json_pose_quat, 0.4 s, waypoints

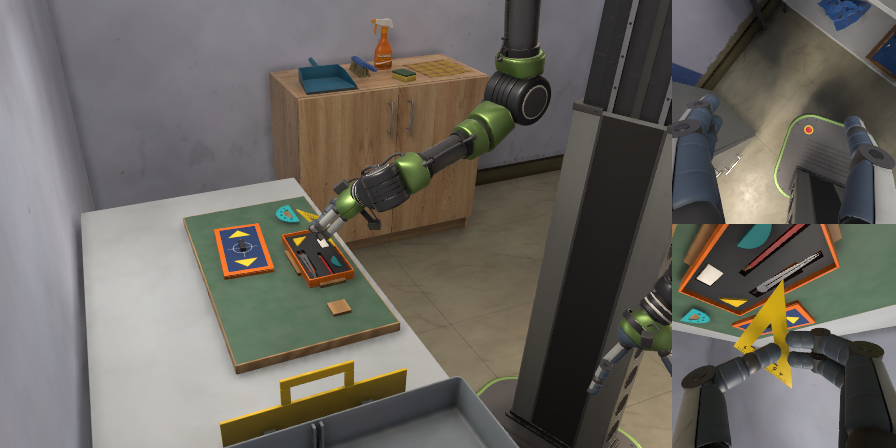R 355 -458 898, 36 -62 -70, 83 55 -5, 4, tips 0 -11 129, 12 10 131, -12 10 131. L 209 213 773, 40 27 -88, 24 -95 -19, 126, tips 0 75 145, 12 -74 147, -12 -74 147. Camera 1112 374 1555, -61 -62 -50, -71 70 0
{"right": {"position": [0.355, -0.458, 0.898], "rotation": [0.329, 0.428, 0.816, -0.206], "gripper": 0.004, "thumb": [0.000, -0.011, 0.129], "index": [0.012, 0.010, 0.131], "middle": [-0.012, 0.010, 0.131]}, "left": {"position": [0.209, 0.213, 0.773], "rotation": [0.119, -0.964, -0.096, -0.218], "gripper": 0.126, "thumb": [0.000, 0.075, 0.145], "index": [0.012, -0.074, 0.147], "middle": [-0.012, -0.074, 0.147]}}

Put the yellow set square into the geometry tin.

{"right": {"position": [0.330, -0.504, 0.885], "rotation": [0.188, 0.121, 0.917, -0.330], "gripper": 0.000, "thumb": [0.000, -0.008, 0.127], "index": [0.012, 0.008, 0.130], "middle": [-0.012, 0.008, 0.130]}}
